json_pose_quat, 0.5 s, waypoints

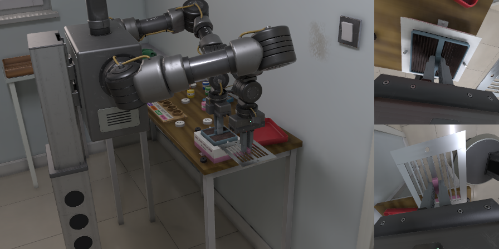R 455 -174 884, 0 0 -100, -100 -8 0, 11. L 439 20 866, 0 0 -100, 8 -100 0, 10. Base. Camera -133 -1324 1592, 29 86 -43, 94 -34 -5
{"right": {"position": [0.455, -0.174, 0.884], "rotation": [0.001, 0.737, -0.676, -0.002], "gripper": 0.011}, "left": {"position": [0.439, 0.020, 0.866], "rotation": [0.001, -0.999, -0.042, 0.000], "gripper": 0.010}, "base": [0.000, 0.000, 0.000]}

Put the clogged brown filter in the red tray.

{"right": {"position": [0.454, -0.174, 0.884], "gripper": 0.008}, "left": {"position": [0.438, 0.020, 0.885], "gripper": 0.008}}
